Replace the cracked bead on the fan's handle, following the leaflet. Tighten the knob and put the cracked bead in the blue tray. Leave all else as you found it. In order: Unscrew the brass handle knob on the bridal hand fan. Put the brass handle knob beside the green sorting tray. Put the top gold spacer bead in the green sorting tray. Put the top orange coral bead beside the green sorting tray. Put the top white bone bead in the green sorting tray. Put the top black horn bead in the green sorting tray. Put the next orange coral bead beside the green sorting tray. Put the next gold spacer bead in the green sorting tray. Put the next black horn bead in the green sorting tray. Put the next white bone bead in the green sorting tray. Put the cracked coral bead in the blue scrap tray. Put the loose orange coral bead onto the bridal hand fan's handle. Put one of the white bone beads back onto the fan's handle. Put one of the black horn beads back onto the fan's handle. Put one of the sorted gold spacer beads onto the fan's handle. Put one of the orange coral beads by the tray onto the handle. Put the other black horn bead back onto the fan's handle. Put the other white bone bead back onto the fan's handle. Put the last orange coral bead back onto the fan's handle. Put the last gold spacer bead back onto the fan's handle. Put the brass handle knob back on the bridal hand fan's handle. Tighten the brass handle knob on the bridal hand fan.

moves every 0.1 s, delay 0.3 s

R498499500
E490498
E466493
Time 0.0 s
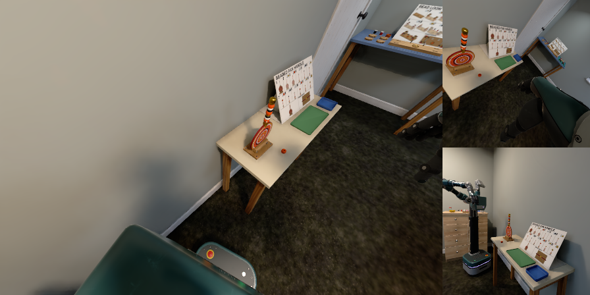C552 R600561294500600500543500590096t515488623i521606624m504606625r487607622l472604602e605508191 E525553

R499500499 E432486
E398478
E373473
E363471
E370473
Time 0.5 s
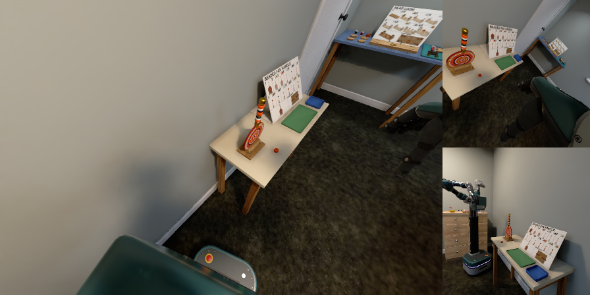C551 R589562308500600500529500596096t515488623i521606624m504606625r487607622l472604602e610508207 E516551

E394478
E430485
hold
hold
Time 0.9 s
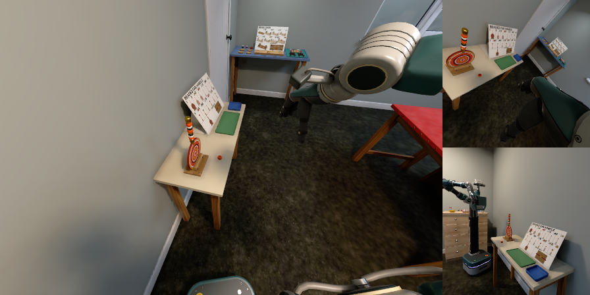C544 R536564342500600500475500597096t515488623i521606624m504606625r487607622l472604602e606511266 E485544

hold
hold
hold
hold
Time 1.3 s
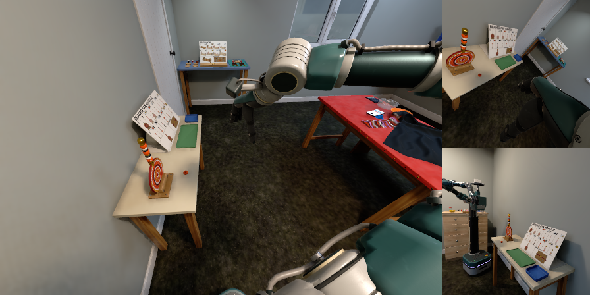C542 R515565346500600500459500591096t515488623i521606624m504606625r487607622l472604602e598511284 E475542

hold
B500499501
B500496504
B500493509
B499489513
B499486517
B499482521
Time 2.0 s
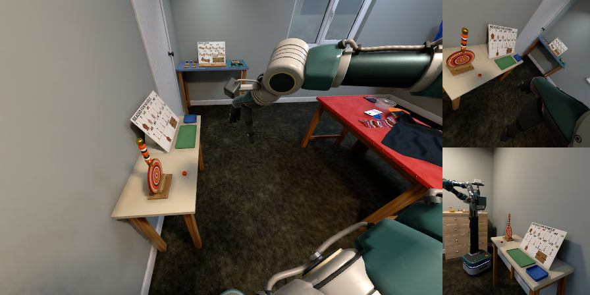C542 R515565346500600500458500591096t515488623i521606624m504606625r487607622l472604602e598512285 E475542

B500479525
B500476528
B500473531
B499470535
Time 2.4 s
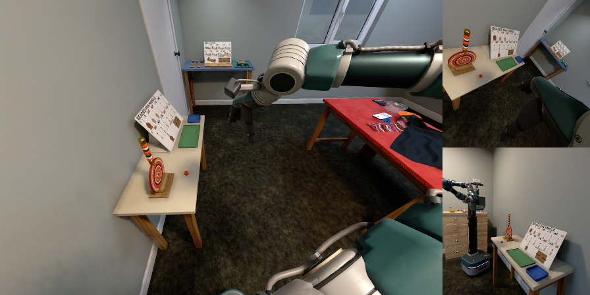C542 R515565346500600500458500591096t515488623i521606624m504606625r487607622l472604602e599512286 E475542

R499499498 B499467539
B500464542
B500461545
B500459548
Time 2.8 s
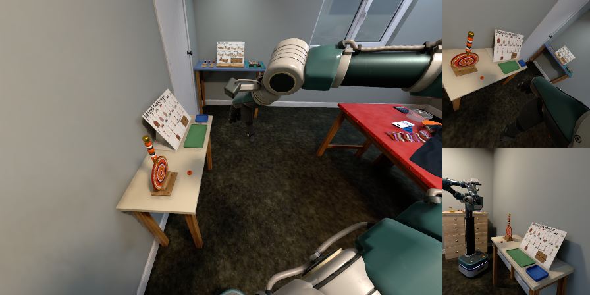C542 R515565346500600500458500591096t515488623i521606624m504606625r487607622l472604602e599512286 E475542

B500457551
B500455554
B500452556
B500450558
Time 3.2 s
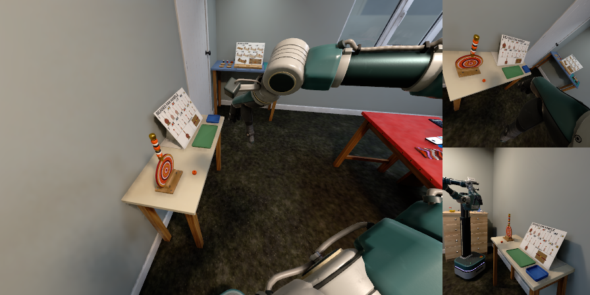C542 R515565346500600500458500591096t515488623i521606624m504606625r487607622l472604602e599511287 E475542

B500448560
B500447562
B501446564
B501445565
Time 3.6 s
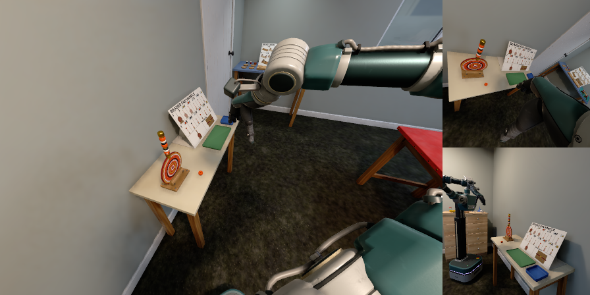C542 R515565346500600500458500591096t515488623i521606624m504606625r487607622l472604602e599511288 E475542

B501444566
B501443567
B501442568
B501442569
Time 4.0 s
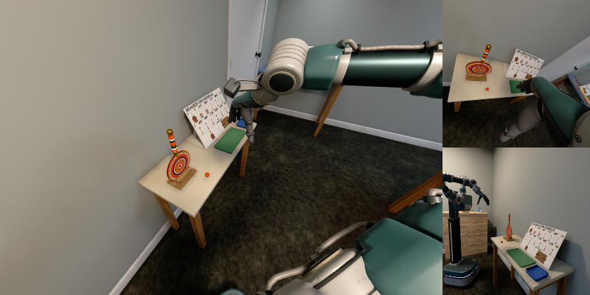C542 R515565346500600500458500591096t515488623i521606624m504606625r487607622l472604602e599511288 E475542

B500442569
B501442568
B501442568
B501442568
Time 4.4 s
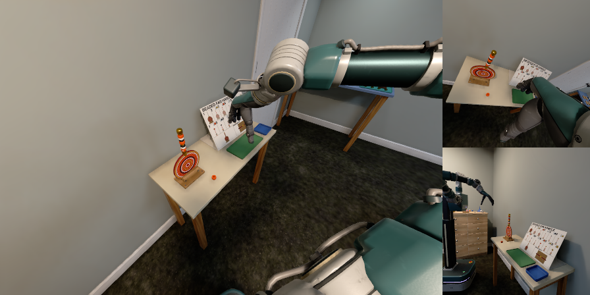C542 R515565346500600500458500591096t515488623i521606624m504606625r487607622l472604602e598511288 E475542

B500443567
B500444566
B501445565
B501446564
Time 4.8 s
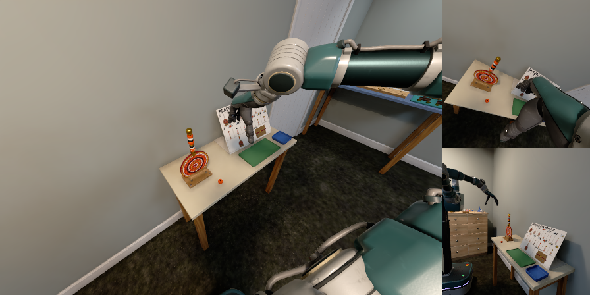C542 R515565346500600500458500591096t515488623i521606624m504606625r487607622l472604602e599511288 E475542

B501448561
B500449559
B500451558
B500453556
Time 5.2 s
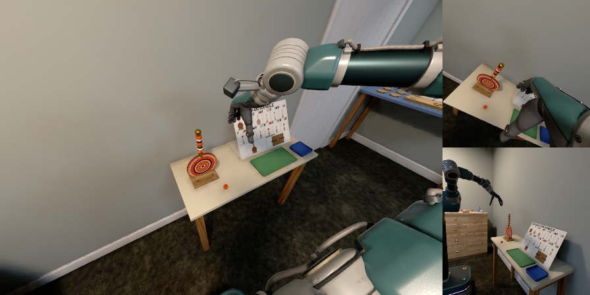C542 R515565346500600500458500591096t515488623i521606624m504606625r487607622l472604602e598511287 E475542

B500455553
B500457550
B500460547
B500463544
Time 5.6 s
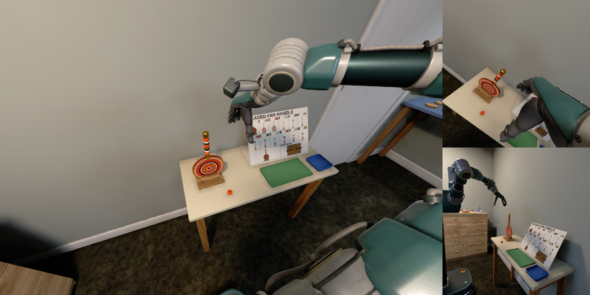C542 R515565346500600500458500591096t515488623i521606624m504606625r487607622l472604602e598511287 E475542

B499465541
B499467538
B499470535
B500474531
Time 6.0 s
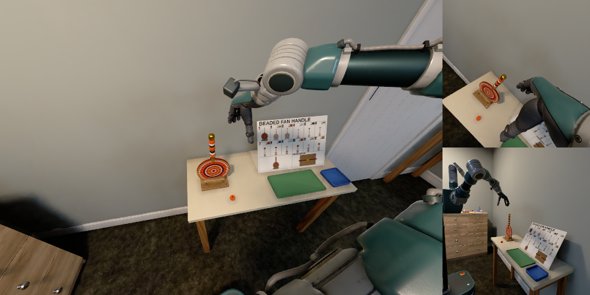C542 R515565346500600500458500591096t515488623i521606624m504606625r487607622l472604602e598511286 E475542

B500477527
B500480523
B499484519
B499487516
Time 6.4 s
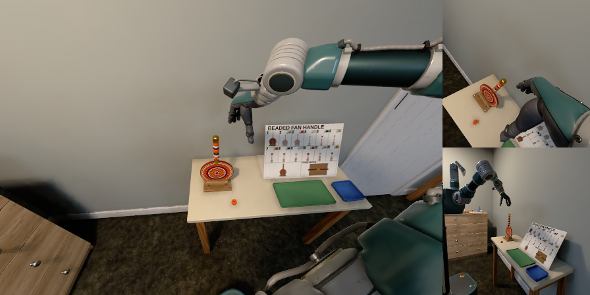C542 R514565346500600500458500591096t515488623i521606624m504606625r487607622l472604602e597511285 E475542

B499490512
B500493508
hold
hold
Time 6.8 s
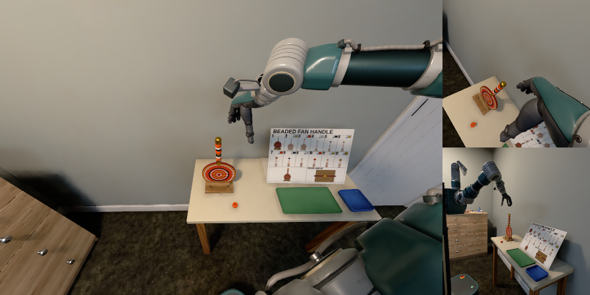C542 R515565346500600500458500591096t515488623i521606624m504606625r487607622l472604602e598511285 E475542

hold
hold
hold
hold
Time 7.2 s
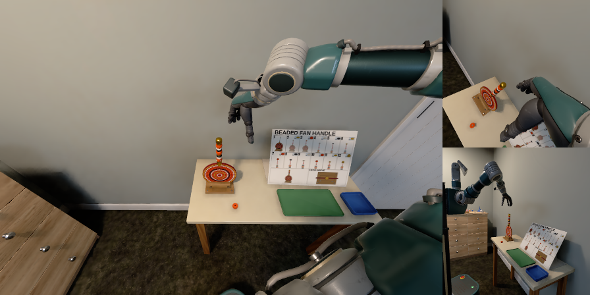C542 R515565346500600500458500591096t515488623i521606624m504606625r487607622l472604602e598511284 E475542

hold
hold
hold
Ri498500500m500487500r500495501
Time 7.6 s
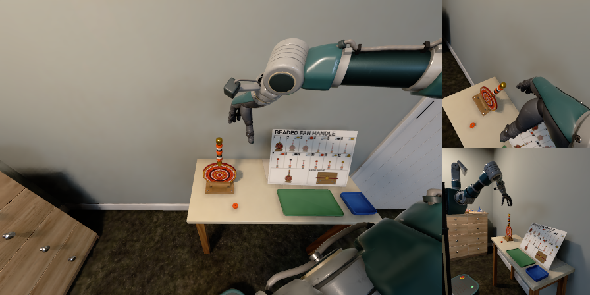C542 R515565346500600500458500591096t515488623i521606624m504606625r487607622l472604602e598511284 E475542

Ri496500500m500461491r500472499l501485506
Ri495500500m501444468r501440477l505454502
Rm502454454r502441452l507437478
Ri498500500m502477460r505466447l506453454
Rm501494479r503492468l504481457
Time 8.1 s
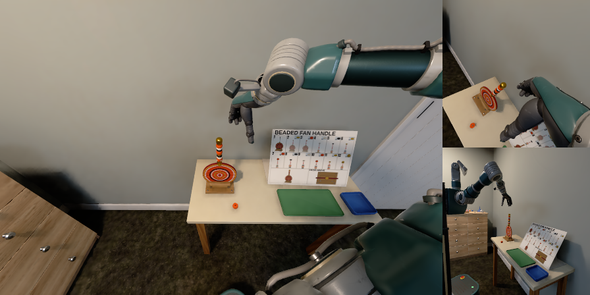C542 R515565346500600500458500591083t515488623i517606624m504567615r485574619l473585609e598511284 E475542

Rr500500492l500499478
Rr500500498l501500496
R498500499t500504501i500496501r499501498l501501498
R496503502500502500500t500510501i500490501
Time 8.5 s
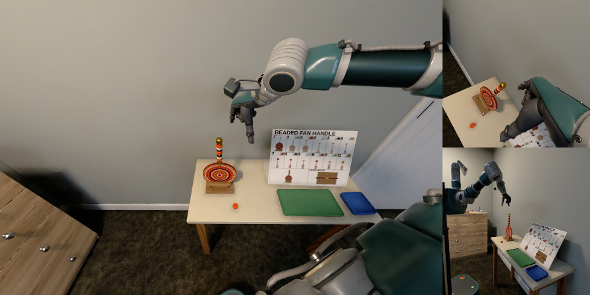C542 R515565346500600500458500591072t515488623i516605624m506544575r491540568l478538562e598511284 E475542

R491507506500504500500t500511501i500489501
R483512511500506500500t500512500i500487497
R477517515500509500500t500511495i500487489
R472521520500512500500t500512488i500486483
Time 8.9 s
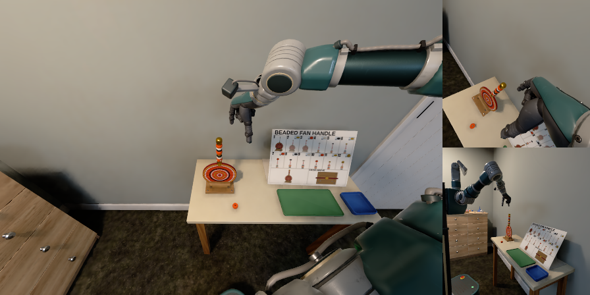C542 R513566348500600500461500592058t515497624i516596625m506544575r490540566l479539560e595509286 E475542

R470523521501512500500t501512483i501490486e456485529
R472522520501511500500t501509487e464499531
R478518516501509501500t500506493i500497498e477510529
R486511510501507501500i500497500e487512521
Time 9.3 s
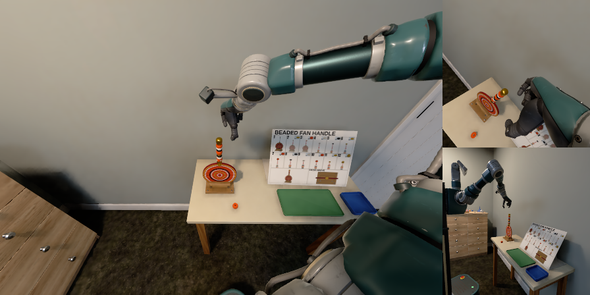C542 R503574356501600499475501597033t516512614i516578609m506544575r490541566l479539560e579500295 E475542

R492505505501504501500t500503499i500499500e493509513
R496502501t500509498i501492498m500500498r500500498l500500498
R498500499t500502500i500499500m500500499r500500499l500500499
R499499498500500500500t500507499i501492498m500500498r500500498l500500498
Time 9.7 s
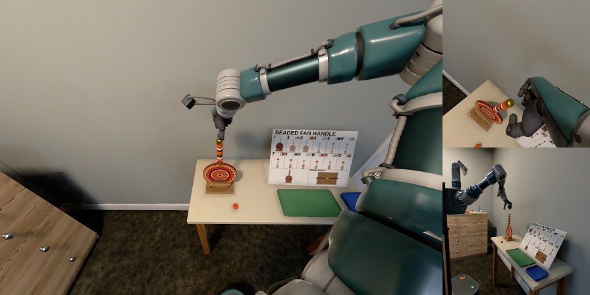C542 R496580361500600500485500599026t516518607i516574608m506544575r490541566l479539560e572504304 E475542

Rt500497501i499503501m500500501r500500501l500500501
hold
Ri499505501
hold
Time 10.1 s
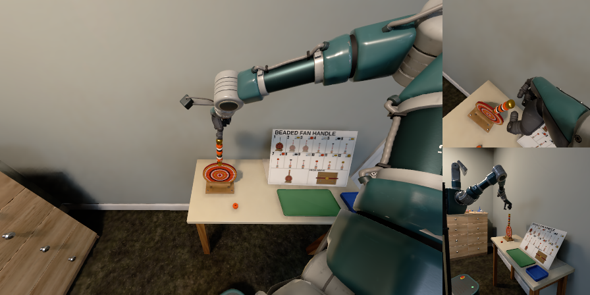C542 R496580361500600500485500599017t516525606i517569606m506544573r490540565l479539559e572504304 E475542

R500499498
hold
hold
R499499498
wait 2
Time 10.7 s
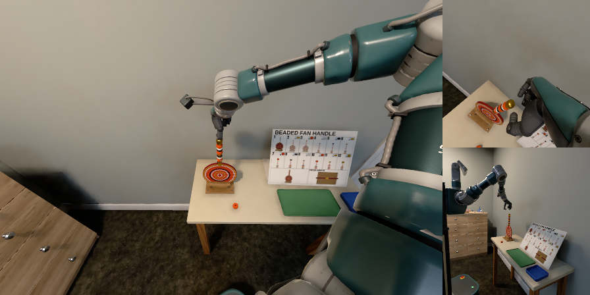C542 R496580361500600500485500599023t516521607i516574607m506544574r490540566l478539560e572504304 E475542

hold
Re501503499
R500499499e501506498
Re502508497
Re502510497
Re502512497
R499499499e502514496
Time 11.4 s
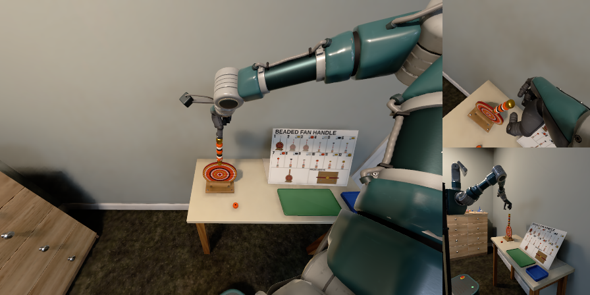C542 R496578361500600500485500599023t516521607i516574607m506544574r490540566l478539560e572503303 E475542

R499498499e502515495
Re502517495
Re502518495
R500499499e502518495
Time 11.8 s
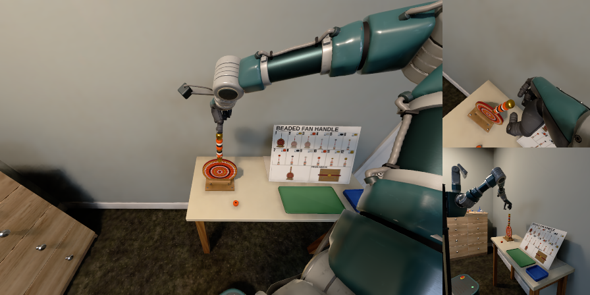C542 R496571361500600500485500599023t516521607i516574607m506544574r490540566l478539560e573501301 E475542

Re501518495
Re501518495
Re500519496
R500499499e500519496
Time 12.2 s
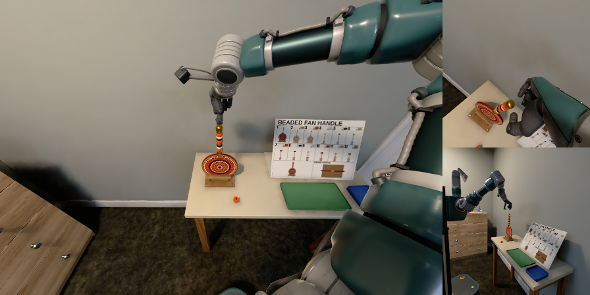C542 R496563361500600500485500599023t516521607i516574607m506544574r490540566l478539560e573500299 E475542

Re500519496
Re500519496
R499500499501501499500e499519497
Re498517498
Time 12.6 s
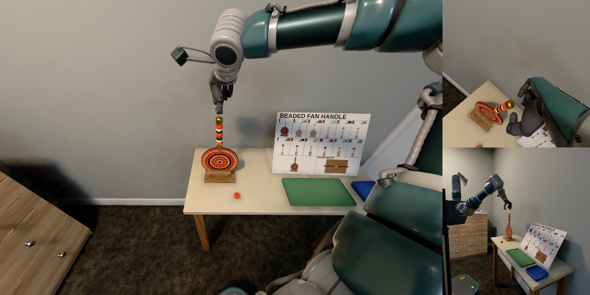C542 R496553361500600500485500599023t516521607i516574607m506544574r490540566l478539560e573498297 E475542

Re499514498
R500499499e500512498
R500500499e500510498
Re500508499
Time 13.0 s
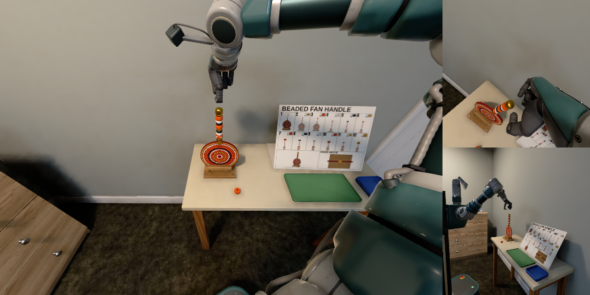C542 R496545361500600500485500599023t516521607i516574607m506544574r490540566l478539560e573496296 E475542

hold
hold
hold
hold
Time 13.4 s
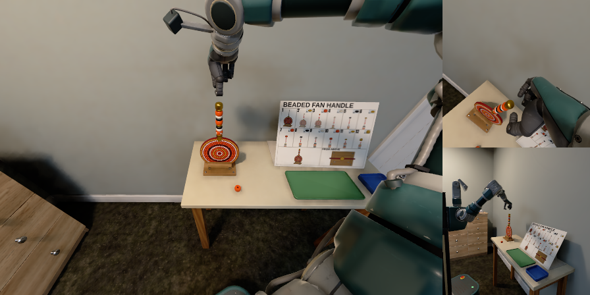C542 R496542361500600500485500599023t516521607i516574607m506544574r490540566l478539560e572495295 E475542

R499501499500502500500
R499501499500504500500e499505504
R499501500500508500500e497506508
R499501501500512500500e495506510
R498502501500516500500e491503510
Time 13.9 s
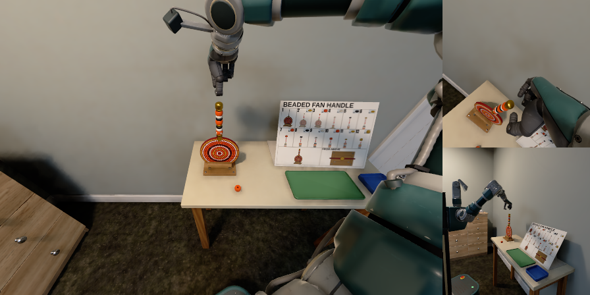C542 R496542361500600500487500599023t516521607i516574607m506544574r490540566l478539560e572496295 E475542

R498503501500517500500e489503511
R498504501500518500500e488503511
R499503502500518500500e487504512
R498503502500518500500e486505512
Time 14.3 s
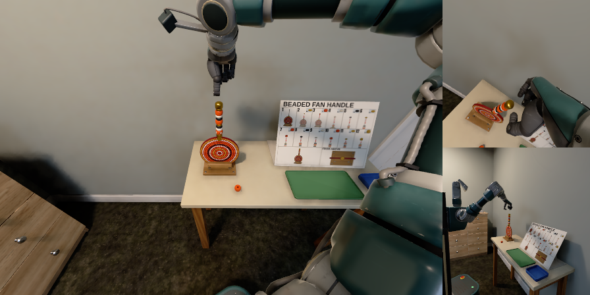C542 R496542362500600500505500600023t516521607i516574607m506544574r490540566l478539560e568497299 E475542

R498503502500518500500e486505513
R498503501500518500500e485506513
R499503501500519500500e485507513
R499503501500519499500e485508513
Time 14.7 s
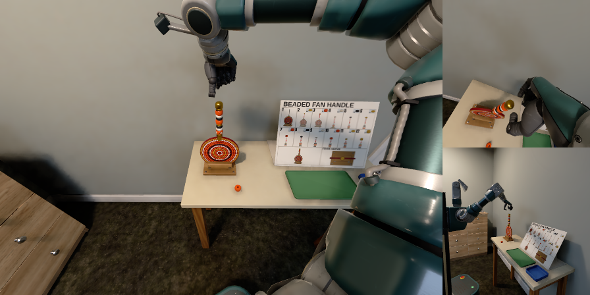C542 R495544363500600500530500595023t516521607i516574607m506544574r490540566l478539560e563498304 E475542

R498503501500518499500
R498503501500518500500e483503509
R499503501500518500500e486510513
R499503502500517500500e489518517
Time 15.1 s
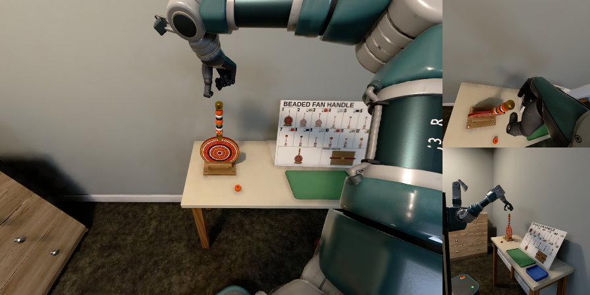C542 R495545364500600500554500584023t516521607i516574607m506544574r490540566l478539560e556500308 E475542

R499503502500514500500e490520518
R499502500500510500500e493516514
R499501499500507500500e495511509
hold
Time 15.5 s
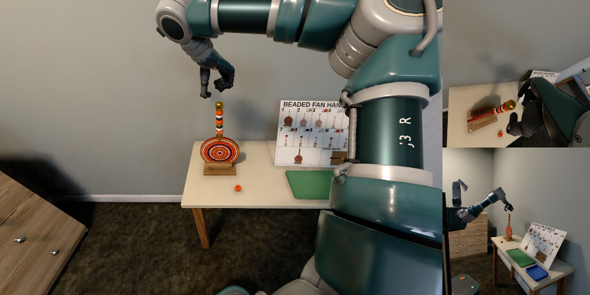C542 R495547365500600500573501569023t516521607i516574607m506544574r490540566l478539560e551505314 E475542

hold
hold
hold
hold
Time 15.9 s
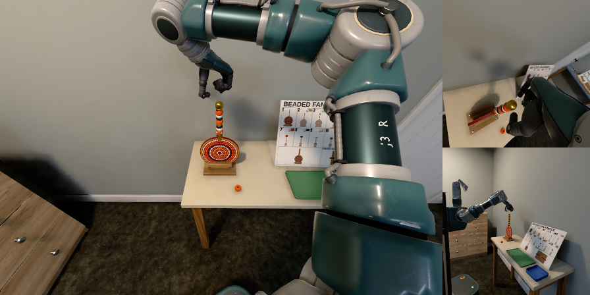C542 R494547365500600499578501562023t516521607i516574607m506544574r490540566l478539560e550508316 E475542

R501501499500501500500t500502499i500498499
R503504499500503500500t501510497i501491497m500500498r500500498l501500498
R507509498500507500500t500503499i500498499m500500499r500499500l501500500e501500500
R509513498500510500500t501510498i501492498m500500498r500500498l500500498
R507516498500511500500t500496501i499503502m500500501r500500501l500500501
R504518499500510500500
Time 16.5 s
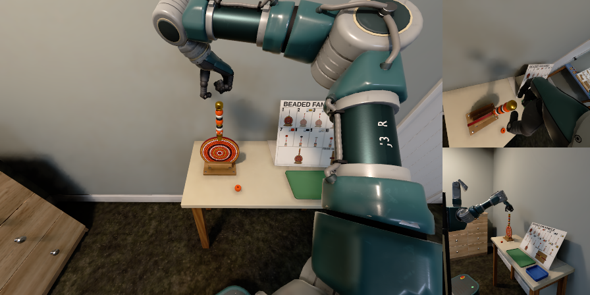C542 R496549365500600499581501559014t517527605i517568606m506544573r490540565l479539559e551508316 E475542

R501514499500508499500
R500509498500505499500
R499504498500503500500
hold
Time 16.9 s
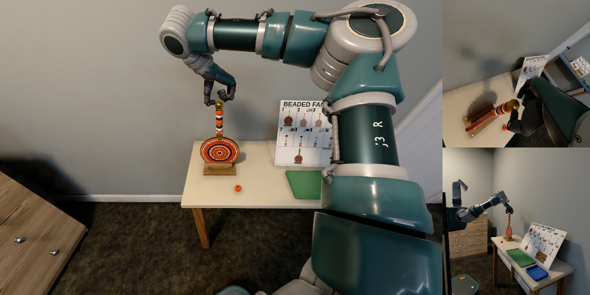C542 R498556365500600499588501547019t517524606i517571607m506544574r490540566l479539560e550510317 E475542

R500499499
hold
hold
R499499499500499500500t501504500i501495500
R498499499
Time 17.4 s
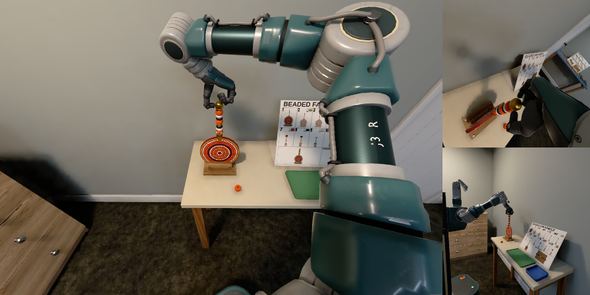C542 R498557365500600499589501545020t517523606i517571608m506544574r490540566l479539560e550510318 E475542

R498499499501499500500i500495500
Rt500503500i500495500
Ri499500500
Rt500502501i500501500
Rt500499500i501498499
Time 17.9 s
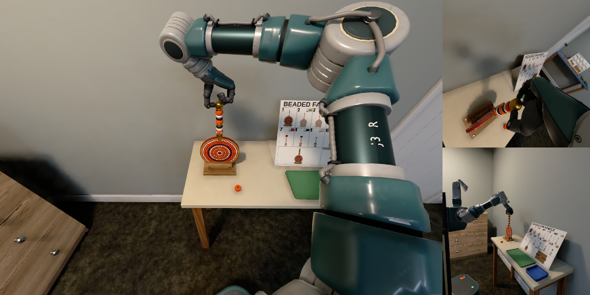C542 R498557366500600500589500546014t518527606i517566608m506544574r490540566l479539560e550510318 E475542

R499500499500496500500t500501499i501494498m500500499r500500499l500500499
R500500499500477500500t500505498i501491497m500500497r500500497l501500497e518496493
R500499499500455500500t500506498i501491497
R500498498500443500500t501507498m500500497r500500497
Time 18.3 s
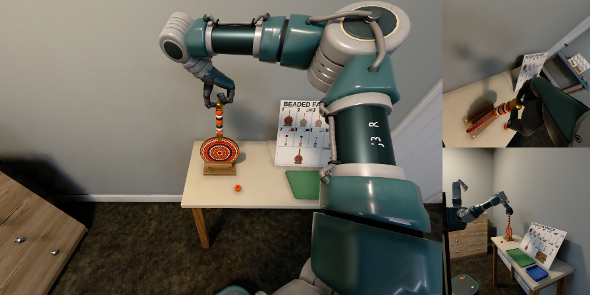C542 R498557366500600500588500547012t517528606i518566608m506544574r490540566l479539560e550510318 E475542

R499499499500440500500i501491497m500500497r500500497l501500498
R499499499501440500500t500507497m500500497l500500498e552526491
R499499499501440500500m500500497r500500497l500500498
R499499499501441500500i502491496m500500497r500500497l500500498
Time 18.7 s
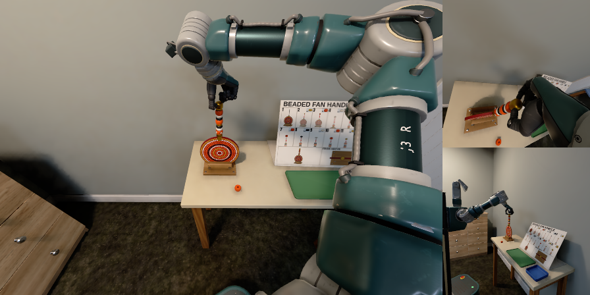C542 R498557366500600499537501593011t518528606i518564608m506544570r490540562l479539556e567512313 E475542

R499499499500443501500e531532495
R499499499500444501500m500500497r500501498l500501498
R499500500500445501500
R498500500501446501500e500517507
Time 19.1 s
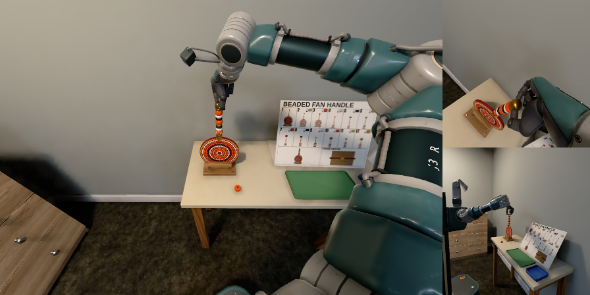C542 R497557366501600499457501590011t517529606i518564608m506544566r490540559l479540554e582523310 E475542

R498500500501447500500m500501498r500501498l500501498
R498500500500446500500
R498501499500444500500e471499518
R498501499500443500500r499502499e461488518
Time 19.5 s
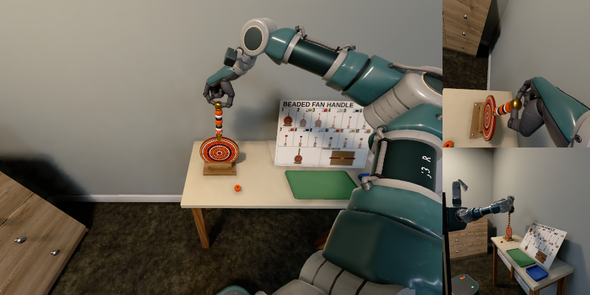C542 R497557367500600499407500536011t518529607i518564608m506544564r490541557l478541552e582530313 E475542

R498501498500441500500
R498502498499440499500
R498502498499440499500e436495519
R498501498499451499500
